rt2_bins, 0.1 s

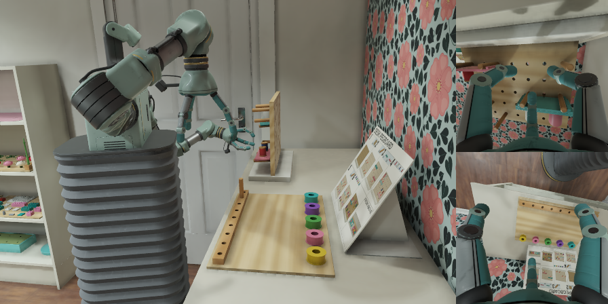R 304 -409 351, 0 0 -100, 57 82 0, 142, tips 0 -82 147, 71 41 147, -71 41 147. L 544 447 98, 86 -44 -25, 30 84 -45, 58, tips 0 37 146, 32 -18 147, -32 -18 146. Base. Camera 313 -1289 530, 6 96 -26, 100 -8 -5

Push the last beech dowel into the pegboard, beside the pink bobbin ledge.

0 128 128 128 128 128 128 0 128 128 128 128 128 128 128 128 128 123 111 132 136 134 119 152 128 128 128 128 128 128 128 128 128 128 128 128
